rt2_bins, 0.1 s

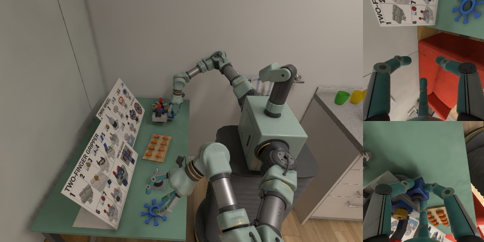R 460 -440 862, 14 15 -98, -49 87 6, 32, tips 0 -30 146, 7 4 146, -29 17 146. L 458 343 1099, 68 19 -71, -55 -50 -67, 59, tips 0 38 146, 32 -19 147, -32 -19 147. Base. Camera 384 699 1711, 1 -78 -62, -100 -4 3

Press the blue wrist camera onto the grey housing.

0 128 128 130 128 128 128 225 128 128 128 128 128 128 128 128 128 128 128 128 128 128 128 148 128 128 128 128 128 128 128 128 128 128 128 128
